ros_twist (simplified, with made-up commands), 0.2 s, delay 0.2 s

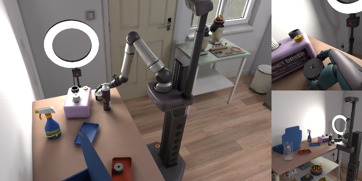R 478 -256 1036, 65 49 -58, 60 -80 -1, 61, tips 15 9 124, 24 85 126, 6 86 125, -10 40 63, -21 39 57. Base. Camera 736 1144 2120, -30 -75 -59, -93 36 2

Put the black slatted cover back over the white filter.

twist: {linear: {x: -0.001, y: 0.001, z: 0.005}, angular: {x: 0.00, y: 0.00, z: 0.00}}
gripper: {position: 0.047}
thumb: {thumb_x: 0.000, thumb_y: 0.000, thumb_z: 0.000}
index: {index_x: 0.000, index_y: 0.000, index_z: 0.000}
middle: {middle_x: 0.000, middle_y: 0.005, middle_z: -0.003}
ring: {ring_x: 0.000, ring_y: 0.000, ring_z: -0.008}
little: {little_x: -0.001, little_y: 0.001, little_z: -0.007}
cmd_vel: {linear: {x: 0.000, y: 0.000}, angular: {z: 0.00}}
